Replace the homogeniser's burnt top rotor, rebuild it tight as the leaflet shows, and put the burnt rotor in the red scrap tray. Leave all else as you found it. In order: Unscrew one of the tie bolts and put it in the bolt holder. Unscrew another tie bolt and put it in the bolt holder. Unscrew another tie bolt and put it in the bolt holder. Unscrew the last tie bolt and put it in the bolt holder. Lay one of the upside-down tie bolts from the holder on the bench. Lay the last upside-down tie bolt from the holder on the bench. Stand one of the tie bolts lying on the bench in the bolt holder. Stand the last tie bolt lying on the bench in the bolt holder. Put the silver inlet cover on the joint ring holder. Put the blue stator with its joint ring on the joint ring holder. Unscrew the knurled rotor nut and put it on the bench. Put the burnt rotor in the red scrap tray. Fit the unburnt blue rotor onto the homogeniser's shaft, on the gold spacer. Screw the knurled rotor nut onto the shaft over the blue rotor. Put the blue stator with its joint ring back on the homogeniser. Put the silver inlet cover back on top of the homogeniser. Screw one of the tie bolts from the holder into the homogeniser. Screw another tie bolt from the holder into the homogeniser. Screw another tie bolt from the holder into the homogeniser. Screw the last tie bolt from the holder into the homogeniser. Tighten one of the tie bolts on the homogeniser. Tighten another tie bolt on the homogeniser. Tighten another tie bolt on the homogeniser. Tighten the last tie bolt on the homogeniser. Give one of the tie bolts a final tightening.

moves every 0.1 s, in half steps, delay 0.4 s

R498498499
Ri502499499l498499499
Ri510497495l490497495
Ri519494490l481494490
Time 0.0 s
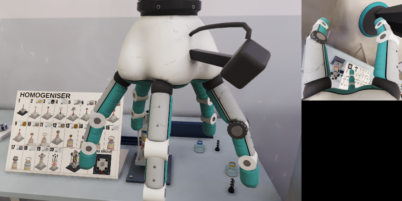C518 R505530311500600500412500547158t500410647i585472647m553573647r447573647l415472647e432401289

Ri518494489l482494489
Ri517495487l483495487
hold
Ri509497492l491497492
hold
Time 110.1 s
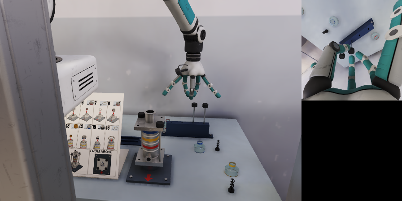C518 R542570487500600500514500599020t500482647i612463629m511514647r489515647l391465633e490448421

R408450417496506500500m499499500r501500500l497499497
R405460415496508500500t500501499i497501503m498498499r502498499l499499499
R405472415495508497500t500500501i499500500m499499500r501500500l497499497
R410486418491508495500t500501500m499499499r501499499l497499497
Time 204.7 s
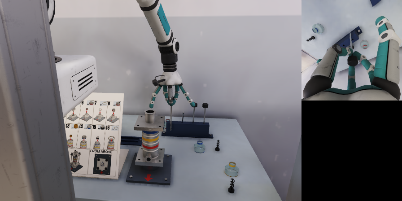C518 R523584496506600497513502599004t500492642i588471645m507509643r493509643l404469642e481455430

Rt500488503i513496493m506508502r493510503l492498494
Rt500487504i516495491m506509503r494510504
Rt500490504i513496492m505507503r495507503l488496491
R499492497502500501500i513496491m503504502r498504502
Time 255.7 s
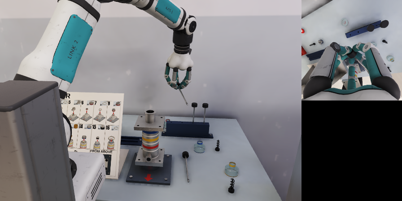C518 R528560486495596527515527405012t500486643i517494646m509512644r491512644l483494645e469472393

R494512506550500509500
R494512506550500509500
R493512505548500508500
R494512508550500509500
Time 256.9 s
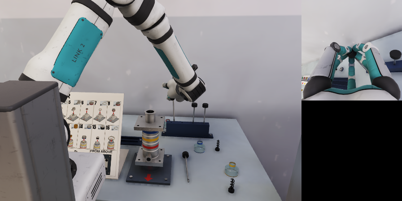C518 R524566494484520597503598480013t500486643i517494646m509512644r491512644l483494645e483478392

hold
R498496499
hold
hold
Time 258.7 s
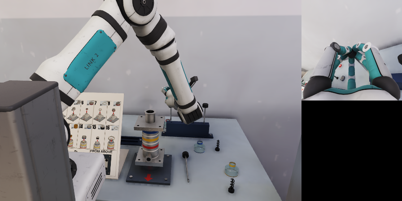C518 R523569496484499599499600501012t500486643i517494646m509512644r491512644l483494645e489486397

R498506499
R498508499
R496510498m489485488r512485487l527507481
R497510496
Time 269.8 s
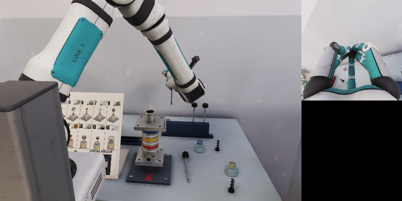C518 R524551495484500599499600500012t500486643i517493645m509511644r491511645l483494645e480475389

R499530497
R499512497
R496504498t499515491i469508476m490486490r510485489l529505480
R496504498
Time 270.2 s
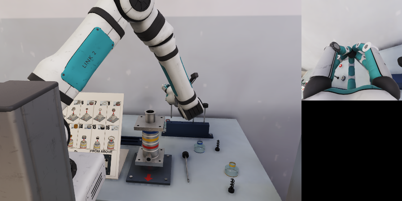C518 R524568495484501599500600499012t500486643i517493645m509511644r491511645l483494645e488484396

R498504499
R499504497
R499506497
R499508497
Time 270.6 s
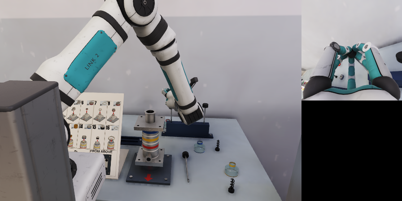C518 R523571495484501599500600499012t500486643i517494645m508511644r491511645l483493645e489485397

hold
hold
R496502498
R496498498
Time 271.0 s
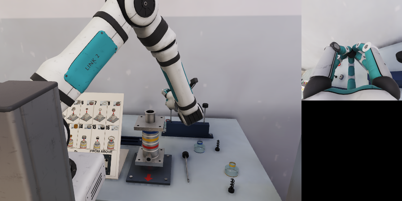C518 R524571495484501599500600499012t500485644i517493645m508511644r491511645l483493645e490486397

R499496497
R499492497
R499492497
hold
R499496497t499515490i469506476m491486489r511486489l529507480
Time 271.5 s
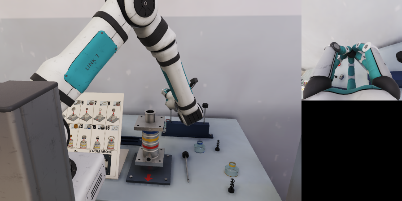C518 R523571495484501599500600499012t500485644i517493645m508511644r491511645l483493645e489486397

hold
hold
hold
hold
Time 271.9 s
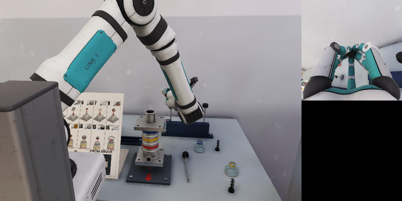C518 R524570495484502599500600498012t500486644i517494645m508511644r491511645l483493645e489485397

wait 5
R498500499
R498502499
R498502499
R499502497
hold
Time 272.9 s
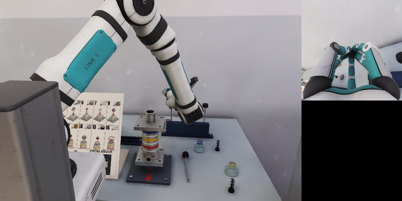C518 R524570495484501599500600498012t500486643i517494645m509511644r491511645l483494645e489485397

R497500496
R496500498
R498500499
hold
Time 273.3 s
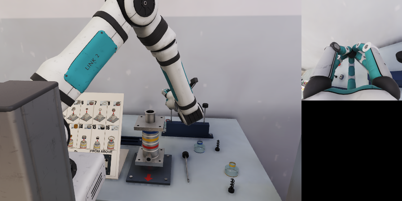C518 R524571495484502599500600498012t500486643i517494645m509511644r491511645l483494645e489486397

hold
hold
R499502497
R499508497
R499514497
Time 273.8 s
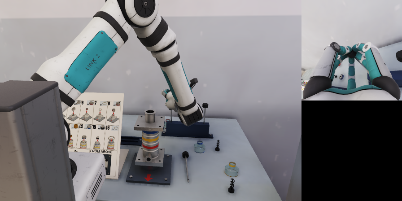C518 R523571495484502599500600498012t500486643i517494645m509511644r491511645l483494645e490486397

R498520499
R498526499
R498530499
R499530497
R499528497
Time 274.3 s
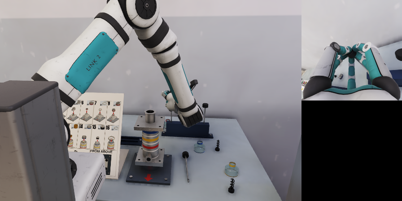C518 R524574495484501599500600499012t500486643i517494645m509511644r491511645l483494645e491488398

R499522497
R499514497t499515491l529506479
hold
hold
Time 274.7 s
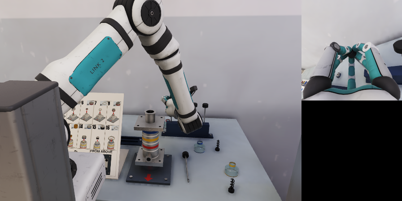C518 R523580495484502599500600498012t500486643i517494645m509511644r491511645l483494645e493491400

R498498499t499515490
Rt499515490
Rt499515490
R496504498t499515490
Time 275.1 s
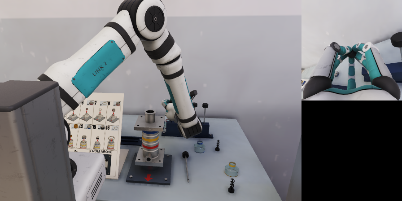C518 R524583495484501599500600499012t500486643i517494645m509511644r491511645l483494645e495494402

R497508496t499515490
R499506497t499515491
Rt499515490l529505479
Rt499515490
Rt499515491
Rt499511494i476505484m493489493r508488492l523504486
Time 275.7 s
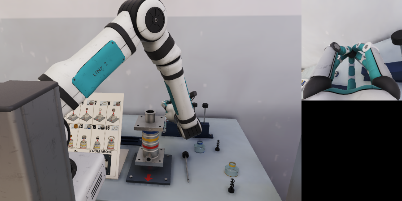C518 R523585495484502599500600498012t500486643i517494645m509511644r491512645l483494645e495495402

Rt500504498i491502496m498496498r503496498l508502496
Rt500500499i499500500m500501500r500501500l499500500
Rt500499500i500500499
Ri500500499m500500499r500500499
Rt500499499i500500499m501500499r500500499l500499499
Rt500497500i502499500m502502500r498502500l498499500
Rt500491501i507497500m506508501r494508501l493497500
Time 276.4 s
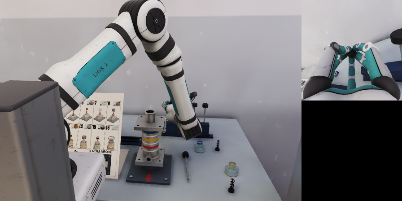C518 R524585495484502599500600498016t500484644i518493646m509513645r490513645l480494646e496495402

Rt500491502i508497500m507510501r493510501l493497500
Rt500493502i505499501m505507502r493510501l495499501
Rr498504501l498500501
Rt500498501
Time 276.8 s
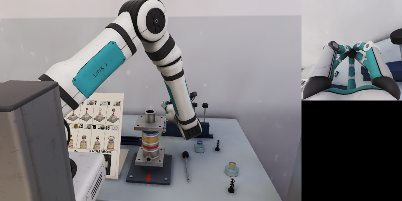C518 R524585495484502599500600498023t500480644i521493646m512516645r488516645l478493646e496495402

R498498495r501499500
R502498476r501499500
R506498455t500499500
R507496445
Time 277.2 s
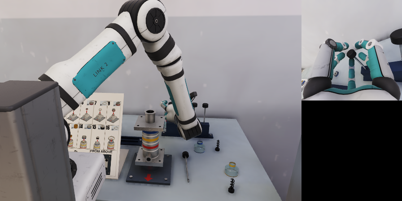C518 R524585495484501599500600498040t500474646i526491647m517523647r483524646l473491646e496495402

R507494445500500500500
R507488454493502501500
R505480466487502500500
R501484480
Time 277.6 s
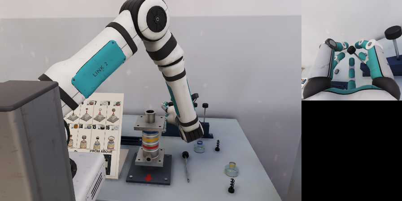C518 R525585488484501599500600499040t500472646i526491647m517523647r484523646l473491647e497493398

hold
hold
hold
R499472493478502499500t500501500i498501500m499499500r501499500l502501500
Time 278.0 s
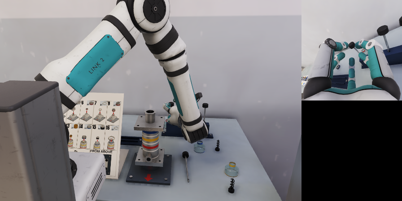C518 R526582481485507599500600493040t500472646i526491647m517523647r484523646l473491647e496489393

R500446487458504498500i497501499m498498499r501498499l503501499
R499434481447504497500t500508497i488504495m492489495r507490495l512504495
R501444482443504497500t500502500i499500500m499498500r501498500l502500500
R503448486441506496500t500506498i492503497m495493497r505494497l508502497
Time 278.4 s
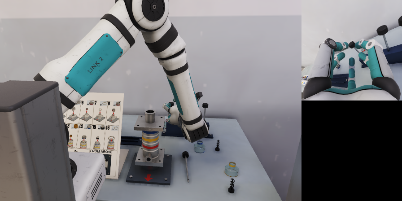C518 R526581480485513598500599486040t500472646i526492647m517523647r484523646l474492647e492484391

R506462480446506496500t500498501i505498502m502504502r498503502l496499502
R507480474447506497500t500498501i504499502r498503502l496499502
R507494470449506498500t500497502
R508508464447506497500
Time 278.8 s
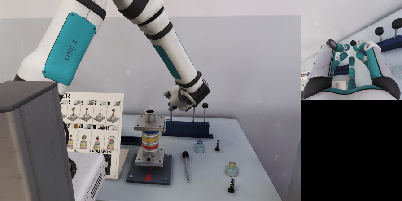C518 R527571477489546588501588453028t500477645i520493645m513517645r487518645l480493645e477471382

R511520454446506496500
R512528448445506497500
R513542439439506499500
R515558431433506498500
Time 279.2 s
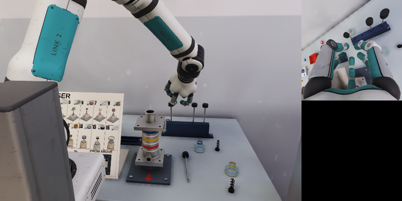C518 R528569469494579561500561421033t500475647i523493647m514520646r486520646l477492646e465465377

R514568435439506495500
R511570449454504496500
R505568469473502499500
R500566484488502501500
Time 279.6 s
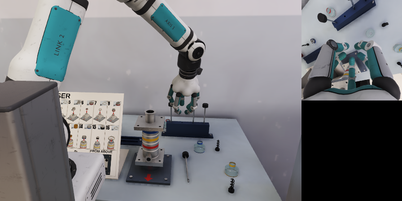C518 R532578456498597522497522403034t500475647i523493647m514520646r486520646l477492647e468467382

R497564494
R496562495
R496558498
R498550499
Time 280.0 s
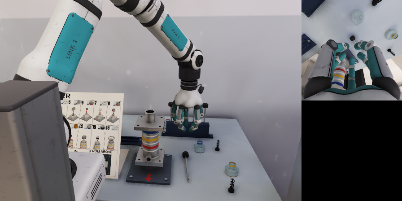C518 R534591449500600501495501400034t500475647i523493647m514520646r486520646l477492647e472471388

R499530497
R499510497
hold
hold
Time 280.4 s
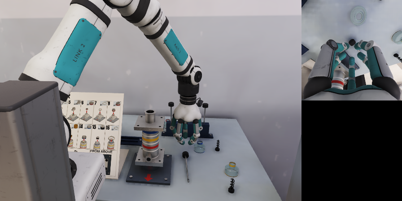C518 R534605449500600500495500400034t500475647i523493647m514520646r486520646l477492647e478477394

hold
hold
hold
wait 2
R499518497
